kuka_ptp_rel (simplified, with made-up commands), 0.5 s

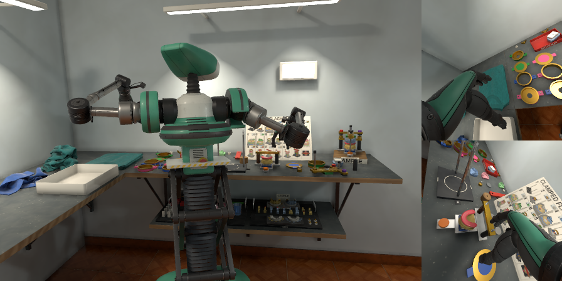R joints -46 45 66 112 96 -81 -51, 271 -515 132, -1 0 -100, 85 53 -1, 82, tips 15 -2 125, 24 96 126, 6 95 126, -10 40 66, -21 39 60. L joints 84 95 -49 130 87 -82 37, 398 332 336, 0 1 -100, -100 -1 0, 96, tips 15 12 123, 21 -106 124, 4 -106 125, -13 -107 122, -28 -104 102. Torso joints 265. Base. Camera -1461 141 523, 97 -14 -19, -15 -99 -3

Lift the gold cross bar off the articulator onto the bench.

R: PTP_REL {A1 4.88, A2 0.98, A3 -11.93, A4 18.91, A5 -40.18, A6 4.59, A7 66.37}
R: GRIP(81.6)
L: PTP_REL {A1 0.08, A2 0.00, A3 0.11, A4 0.06, A5 0.07, A6 -0.13, A7 0.05}
